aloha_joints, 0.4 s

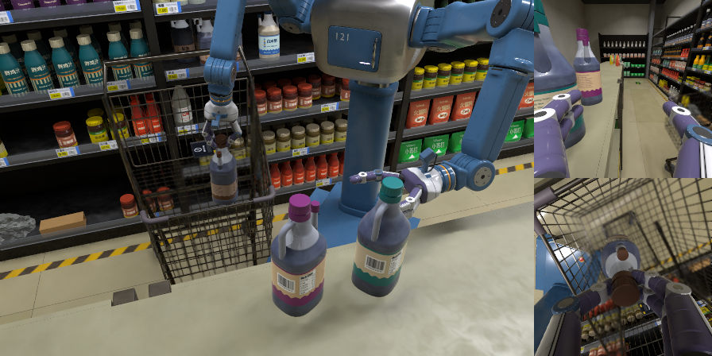R joints 139 3 110 -20 -34 81, 489 -274 867, -8 -15 -99, 41 -91 10, 17, tips 0 -17 144, 12 18 146, -12 16 146. L joints 121 32 97 102 -68 -78, 666 225 970, 72 -70 -3, -70 -71 -5, 112, tips 0 65 146, 12 -64 146, -12 -64 147. Torso joints 685. Camera 1337 375 1499, -70 -41 -59, -49 87 -3
[2.118, 0.550, 1.698, 1.783, -1.194, -1.364, 0.89, 0.000, 0.065, 0.146, 0.012, -0.064, 0.146, -0.012, -0.064, 0.147, 2.426, 0.060, 1.916, -0.353, -0.589, 1.415, 0.14, 0.000, -0.017, 0.144, 0.012, 0.018, 0.146, -0.012, 0.016, 0.146, 0.685]

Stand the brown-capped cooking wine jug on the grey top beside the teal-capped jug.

[2.079, 0.406, 1.627, 1.678, -1.258, -1.256, 0.88, 0.000, 0.065, 0.146, 0.012, -0.064, 0.147, -0.012, -0.064, 0.147, 2.525, -0.066, 1.798, -0.159, -0.800, 1.491, 0.02, 0.000, 0.016, 0.124, 0.012, -0.011, 0.132, -0.012, -0.011, 0.132, 0.686]
